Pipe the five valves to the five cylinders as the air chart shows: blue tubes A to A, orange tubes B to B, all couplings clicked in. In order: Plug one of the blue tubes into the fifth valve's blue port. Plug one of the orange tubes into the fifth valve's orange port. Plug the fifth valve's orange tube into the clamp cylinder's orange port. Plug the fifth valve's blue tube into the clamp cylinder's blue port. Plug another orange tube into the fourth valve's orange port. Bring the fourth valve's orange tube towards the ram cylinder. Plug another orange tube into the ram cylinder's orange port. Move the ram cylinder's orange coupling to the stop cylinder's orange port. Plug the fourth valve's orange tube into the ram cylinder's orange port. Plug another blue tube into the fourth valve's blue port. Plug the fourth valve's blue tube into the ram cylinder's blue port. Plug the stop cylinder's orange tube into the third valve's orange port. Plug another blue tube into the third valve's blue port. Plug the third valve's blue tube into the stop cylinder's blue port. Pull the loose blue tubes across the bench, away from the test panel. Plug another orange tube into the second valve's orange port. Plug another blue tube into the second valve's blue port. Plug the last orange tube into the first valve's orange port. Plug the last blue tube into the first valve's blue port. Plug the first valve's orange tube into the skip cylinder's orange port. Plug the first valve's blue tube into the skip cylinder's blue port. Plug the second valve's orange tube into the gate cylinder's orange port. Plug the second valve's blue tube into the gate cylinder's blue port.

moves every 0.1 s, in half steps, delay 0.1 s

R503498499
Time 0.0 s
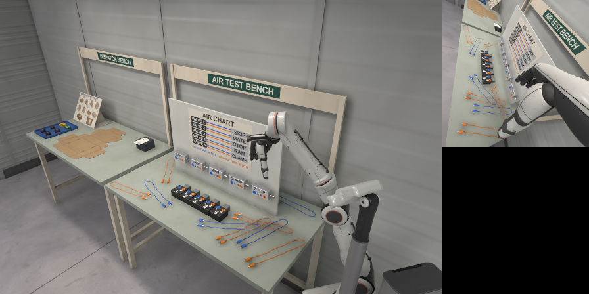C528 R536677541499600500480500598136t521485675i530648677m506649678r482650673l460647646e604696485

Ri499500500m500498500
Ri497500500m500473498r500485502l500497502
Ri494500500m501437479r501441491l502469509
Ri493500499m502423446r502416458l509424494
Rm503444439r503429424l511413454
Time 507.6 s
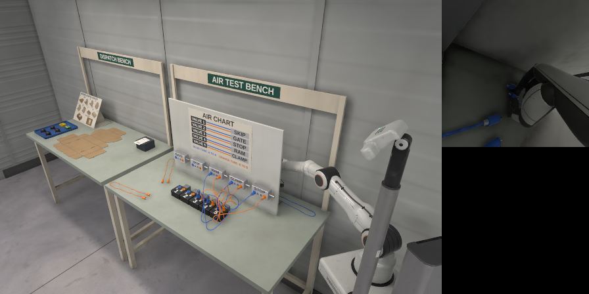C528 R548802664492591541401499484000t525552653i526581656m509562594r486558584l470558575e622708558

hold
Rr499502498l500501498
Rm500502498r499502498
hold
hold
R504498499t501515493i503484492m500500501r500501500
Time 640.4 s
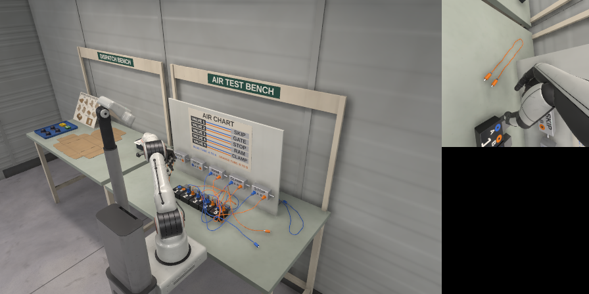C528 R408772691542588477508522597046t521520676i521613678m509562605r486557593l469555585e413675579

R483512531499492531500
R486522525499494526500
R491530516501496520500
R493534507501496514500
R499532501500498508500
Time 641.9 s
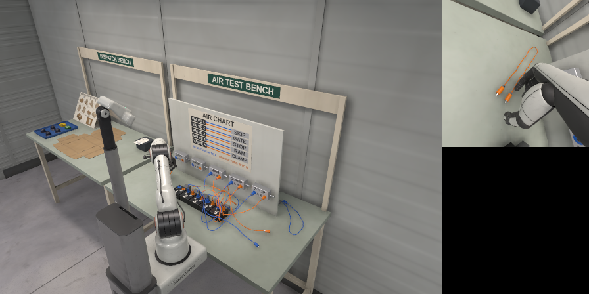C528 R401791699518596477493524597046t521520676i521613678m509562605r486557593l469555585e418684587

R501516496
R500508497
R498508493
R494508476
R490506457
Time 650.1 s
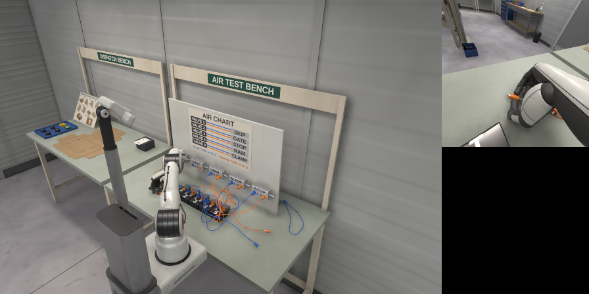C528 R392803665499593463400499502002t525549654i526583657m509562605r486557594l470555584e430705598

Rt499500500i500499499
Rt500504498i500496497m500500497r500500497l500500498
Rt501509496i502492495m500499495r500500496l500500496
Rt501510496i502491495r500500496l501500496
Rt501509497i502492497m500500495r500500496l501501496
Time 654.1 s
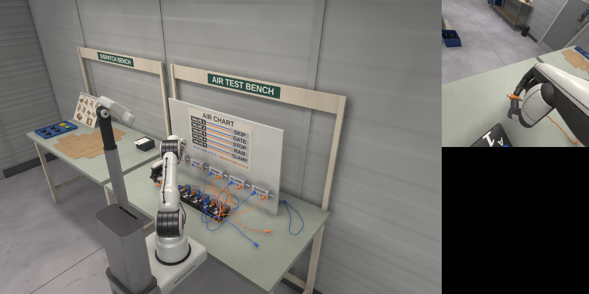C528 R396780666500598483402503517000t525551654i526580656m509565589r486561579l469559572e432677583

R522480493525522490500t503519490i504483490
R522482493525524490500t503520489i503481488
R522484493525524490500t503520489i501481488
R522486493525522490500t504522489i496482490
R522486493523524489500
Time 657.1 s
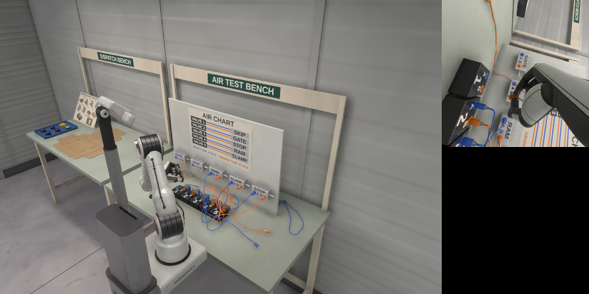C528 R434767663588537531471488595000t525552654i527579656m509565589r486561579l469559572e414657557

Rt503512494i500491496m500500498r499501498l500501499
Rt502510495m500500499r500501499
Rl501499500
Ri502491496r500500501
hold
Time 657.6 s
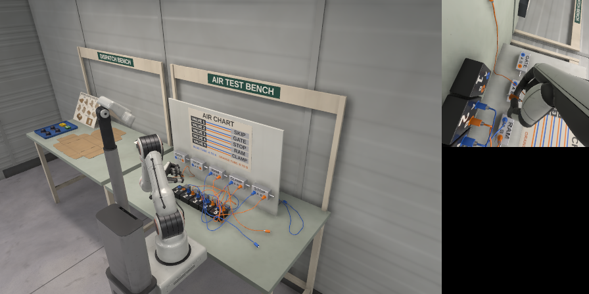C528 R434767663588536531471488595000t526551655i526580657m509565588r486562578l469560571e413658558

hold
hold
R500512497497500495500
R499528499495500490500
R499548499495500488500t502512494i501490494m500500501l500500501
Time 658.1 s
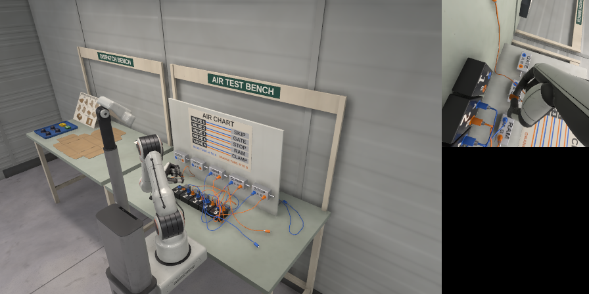C528 R434769663589534530471491595000t526551654i526580658m509565588r486561579l469559571e413659559

R499556499495500488500t502510495i501491495
R501552499495500490500t502511494i502490494
R501538499i502490495
R503528497499500499500t502510495i502491495l501500500
R500518497
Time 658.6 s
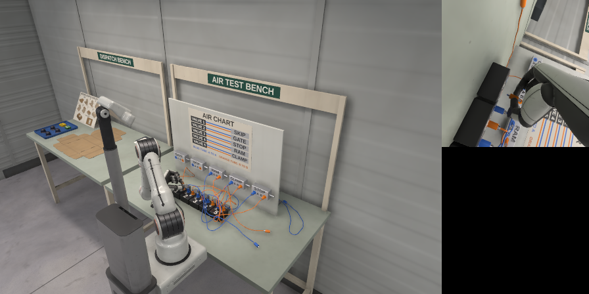C528 R434782663592528529471497596000t526551654i526580657m509565589r486561579l468559572e407668569

R500512500
R501510499
R501508499
R500506497
R501508499
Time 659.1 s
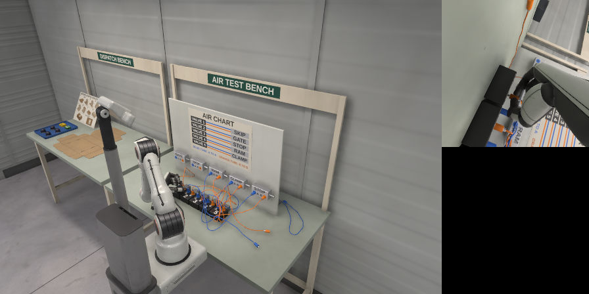C528 R434785663592528529471497596000t526552654i526580657m509565589r486561579l468559572e406671572

R501508499t501512494i502489494
Rt502514493i502486493
R503504497t503516492i503485492
Rt503518491i503483491
Rt504520490i504481489
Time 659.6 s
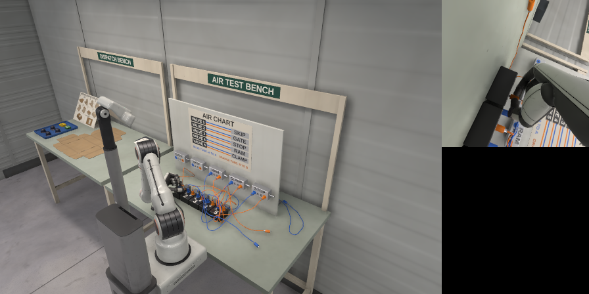C528 R433786663592528529471497596000t525552654i526580657m509565589r486561579l468559572e406671572

R503504497t504521489i504480489
hold
hold
R504508496500500503500
R505510494499500504500
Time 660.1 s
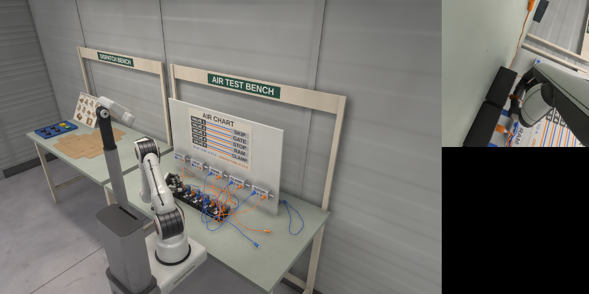C528 R433786663592528529471497596000t525552654i527579657m509565589r486561579l468559572e406671572

R507514493498500506500
R507516493498500506500
R508518491498500506500
R508520491497502506500
R509516492t502520489i503479487
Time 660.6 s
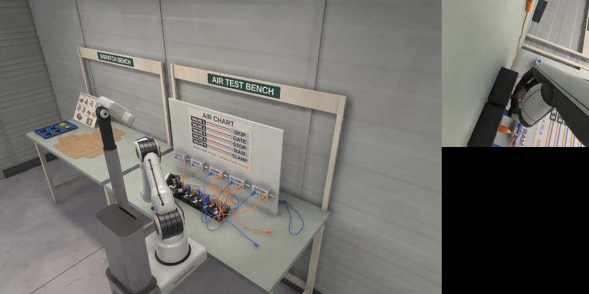C528 R434788663590533529470496595000t525552654i527580657m509565589r486561579l468559572e407670572

R508516491
R509516490497500500500
hold
hold
R508510491t502510495i502489494
R505506494t500499500i500499500
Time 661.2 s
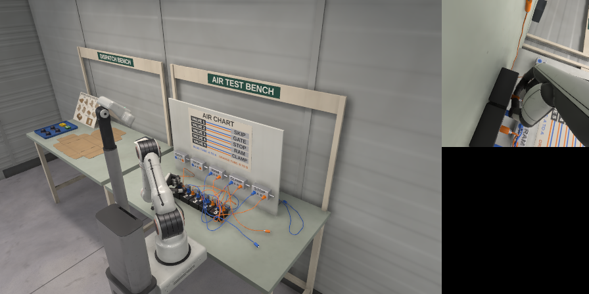C528 R434788663589534529471495596000t523553654i526580657m509565589r486561579l468559572e407670572

R504504496i500501500
R501502499t500498500i500501500
Rt500498500i500501500
Rt501497500i500502500
R496498496t501491500i499509499m500498506r500497504l501498505
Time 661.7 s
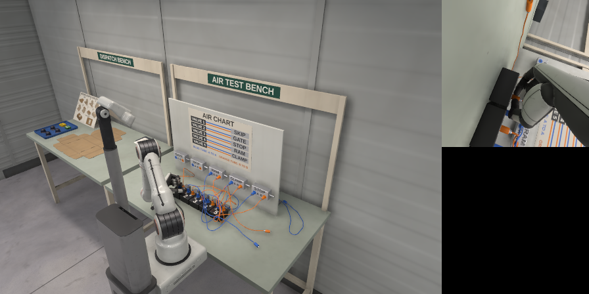C528 R434788663590534528471497596002t523550654i526583657m509565589r486561579l468559572e407670571

R490498494i498511499m500497510r500498504
R478498491i498508500m500497511r500497509l501497508
R470496489i499502500m500500509r500499506l500499505
R464486487i500499500m500500506l500500504
R462476488m500501504r500500503l501500502
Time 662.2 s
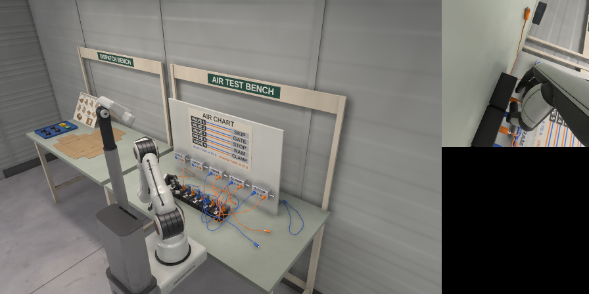C528 R429788661590534528471497596014t524541654i524593657m509561601r486558588l469556580e404670570

R470462489t500501501i500499500r500500503l501500502
R481454491r500500503l501500502
R490458494m500500501r500500503l500500502
R494470498
R499484499r500499502l501499501
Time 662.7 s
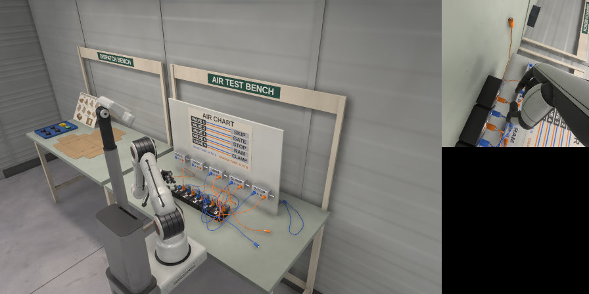C528 R422778659589534529471497596013t524542655i524592656m509562605r486558593l469556583e404665563

Rl501499501
hold
hold
R515484492499500504500t499494500i499505500
R532468485498498511500t498488503i498511503
R553456477497498521500t495485512i497515513
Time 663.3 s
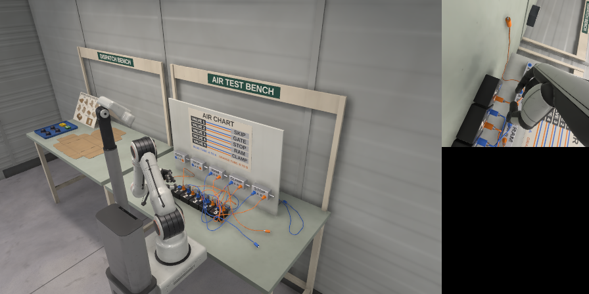C528 R423776659589535528471497596015t524541655i524593656m509562605r486557594l470555585e405663561

R568450472496500529500t497486518i498515520
R582450468498504533500t502490517i499509516
R587456468496506534500t502495509
R589466469496510534500t501499503i500501502
R590470471499514534500t500501500
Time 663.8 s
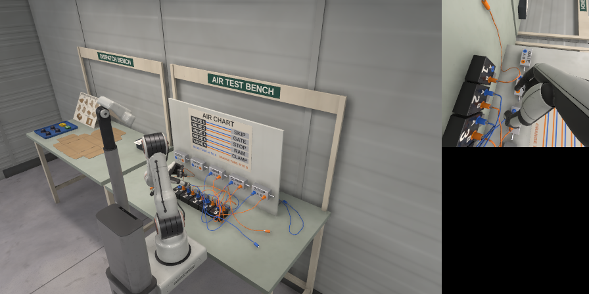C528 R441765651578557526473492596044t523521676i521612677m509562605r486557594l470555585e424648540

R589476472500516533500t500498500
R588478471502516531500t499498501
R589480469502516531500t499498501
R590480468503518530500
R596480462505518531500
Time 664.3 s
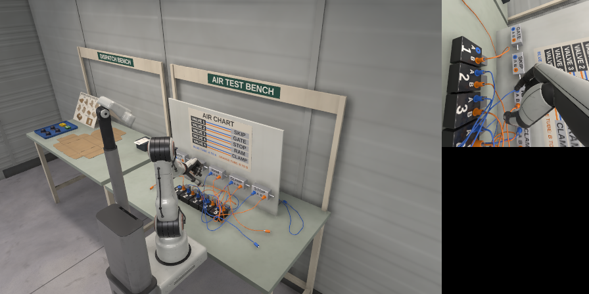C528 R463760643559579518489486598046t521520677i521613678m509562605r486557594l470555585e434644521

R597484455506518529500
R596486449504520528500
R595488445503520527500
R593488441503520524500
R590492435504520522500
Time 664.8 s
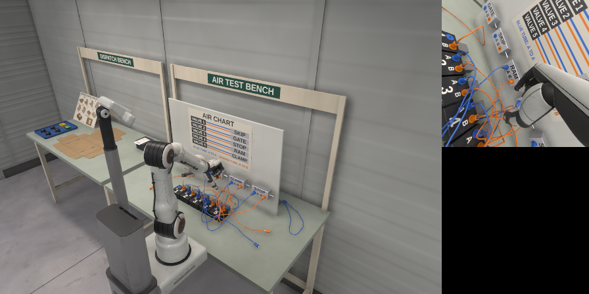C528 R488757631536592513510482598046t521520677i521613678m509562605r486557594l470555585e433643511

R589494430503520521500
R585496429501520520500
R585498426501520520500
R585500423501520520500
R583500424498520520500
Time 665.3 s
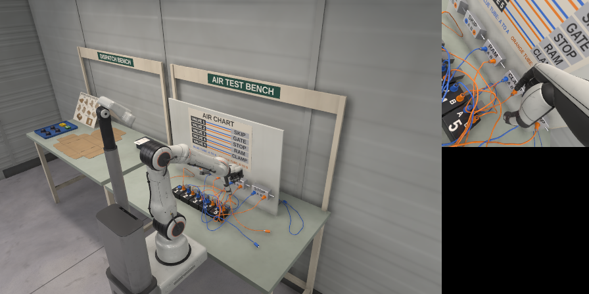C528 R508754614520597513529482594046t521520677i521613678m509562605r486557594l470555585e430643510

R582500426498518520500
R582504426497516521500
R582506429497516521500
R585508429497514521500
R587510433497510521500
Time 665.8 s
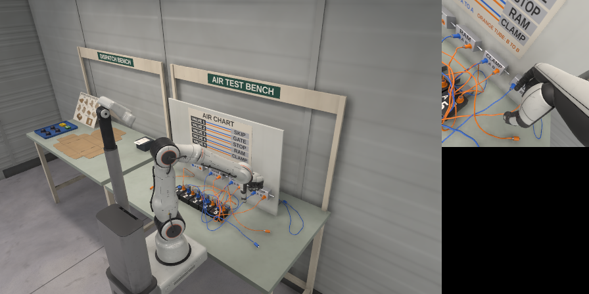C528 R530754594501599512547488588046t521520677i521613678m509562605r486557594l470555585e439644516

R588516437495508520500
R593524441494506519500
R591530449494502516500
R594538455494498516500
R594544461494496516500
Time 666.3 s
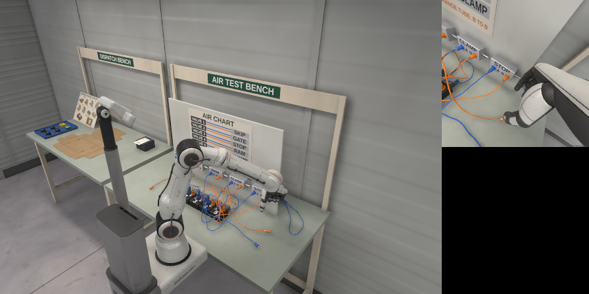C528 R553758576483598511555501584046t521520677i521613678m509562605r486557594l470555585e464649520

R592552466492494515500
R586558470491492513500
R579562474491492513500
R568560478491494510500
R553554483493494507500
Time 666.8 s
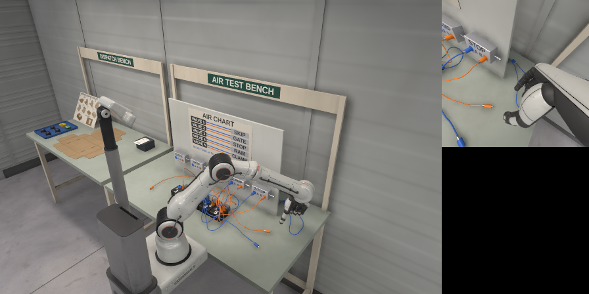C528 R579773565465594502547516587046t521520677i521613678m509562605r486557594l470555585e496669521

R538540488493496505500
R526530491495496503500
R514516496
R505508497499500499500
hold
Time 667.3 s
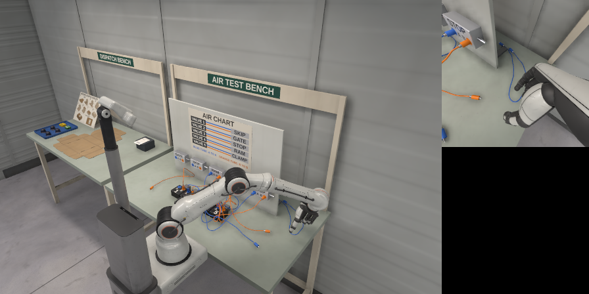C528 R589784561459591495542524587046t521520677i521613678m509562605r486557594l470555585e509685522

hold
hold
hold
hold
R496496502
hold
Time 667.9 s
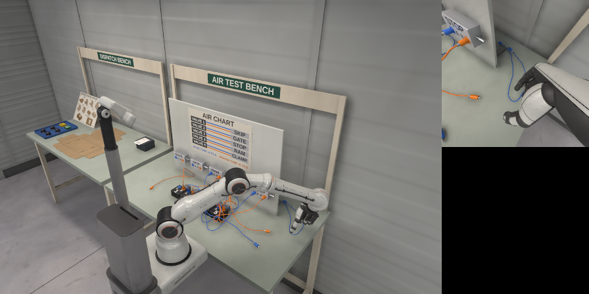C528 R590784561459591495543524587046t521520677i521613678m509562605r486557594l470555585e509685522

R496498502
hold
hold
R497518497
R497538497
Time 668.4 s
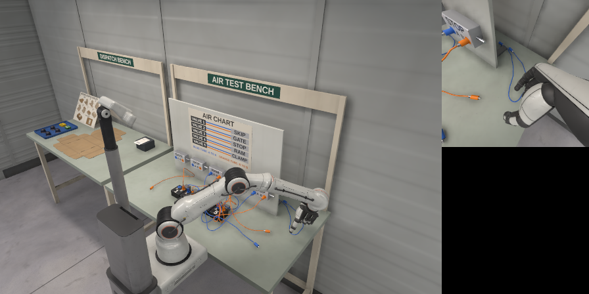C528 R589784561459591495543524587046t521520677i521613678m509562605r486557594l470555585e509685522

R496544499
R497530500
R496520499
R499514499
R499510499
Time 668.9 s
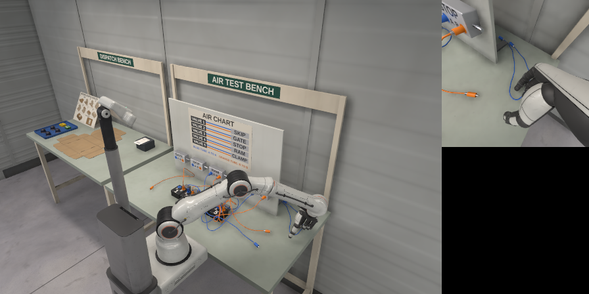C528 R589793561459591495543524587046t521520677i521613678m509562605r486557594l470555585e511689522

R499506499
R496506499
hold
Ri499502500
hold
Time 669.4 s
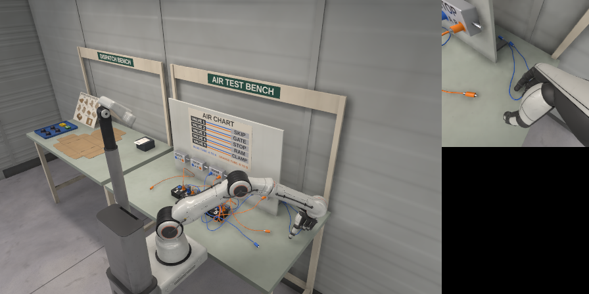C528 R589794561460591496543523587045t521520677i522611678m509562605r486557594l470555585e511689522

Ri499503500
hold
R496512496
R492546488i499504501
R487580475
R479584463i497508501
R470580449i496510502
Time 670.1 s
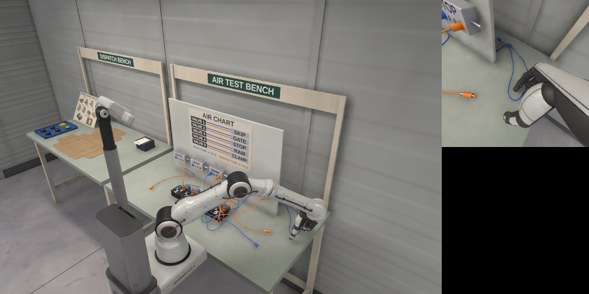C528 R590796562463593501544516588044t521520677i526608677m509562605r486557594l470555585e512690521

R504502504499500501500t500500499i493508501
Ri492503501
Ri494501500
Ri500497500
Ri501497500
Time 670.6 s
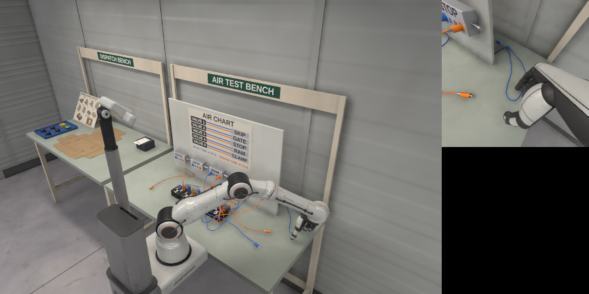C528 R592795561464593504544513589048t521520676i519617678m509562605r486557594l470555585e511689520

R494508498i502499500
R489504498488500505500t500504500i502495500m500500499r500500499l500500499
R481502497478498510500t501509500i502491500m500500496r500500496l500501497
R482502500479498511500t501514499i502485499m500499495l501501496
R489506498486498506500t500496501i500500501m499500502r500500501l501500501
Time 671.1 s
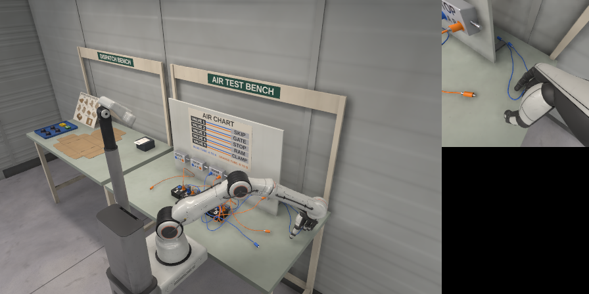C528 R590795561461592498544521588042t522523676i522613678m509562604r486557593l470555584e511689522

R488506489i499506501l500500502
R483506477i498511501
R478508467i498510501m500500501l500500501
R475510465497500503500i498507501
R473512458
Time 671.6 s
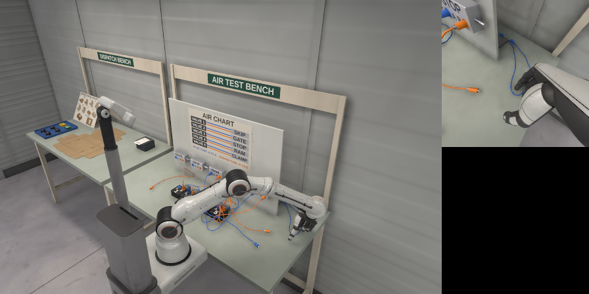C528 R587794557460591494543525587048t522520677i522617678m508562606r486557594l470556584e510687521

R473512452i499499500
R474514448i499495500
R474512445i499494500
R473510441i499493500
R472510438i499493499
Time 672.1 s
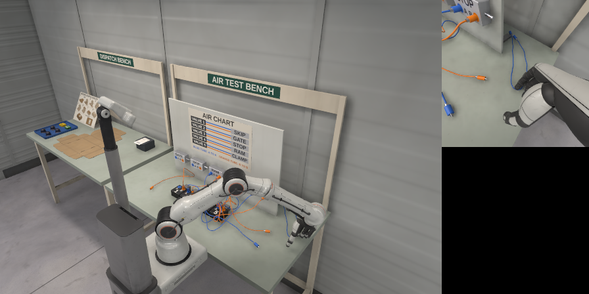C528 R582794545460592495543524587049t521519677i521618678m508562606r486557594l470556584e507682516

R471508434i499494499
R469506435
R469502435i500498500
R472502435
R467500438
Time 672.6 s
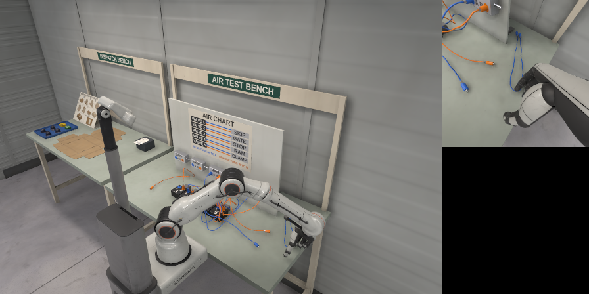C528 R576794529459591494543525587045t522519677i521611677m508562606r486557594l470556584e504677509

R459500444i500500501
R453498447i500501501
R452498449
R453498450i500501500
R455498449
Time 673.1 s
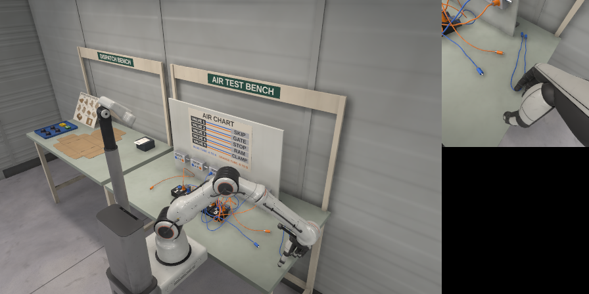C528 R565794514459591493543526586046t522520677i521612678m508562606r486557594l470556584e498672503

R455498449
R455496452
R453496450
R455496452
R455496452
